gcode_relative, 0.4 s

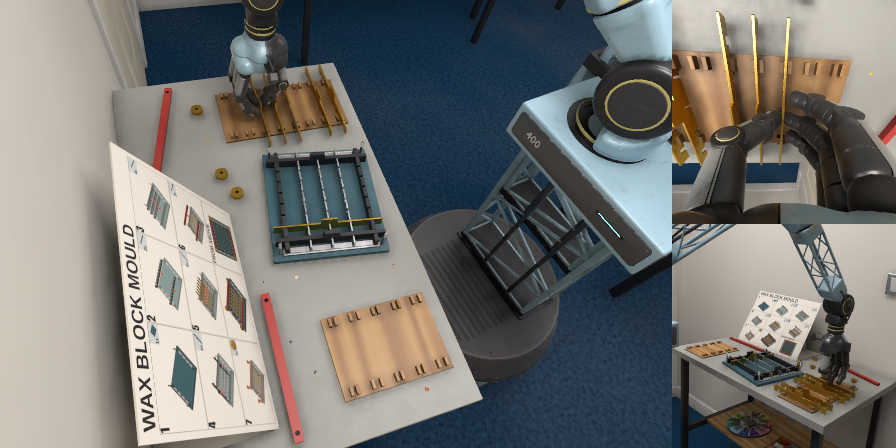R 558 -486 847, 5 -1 -100, 98 -17 5, 0, tips 0 -13 176, 30 14 178, 0 8 176, -30 13 178. Camera 836 243 1610, -32 -40 -86, -88 46 11

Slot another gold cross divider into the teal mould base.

G91 G1 X0.1 Y3.6 Z45.6 A0.0 B0.0 C0.5 S0.0
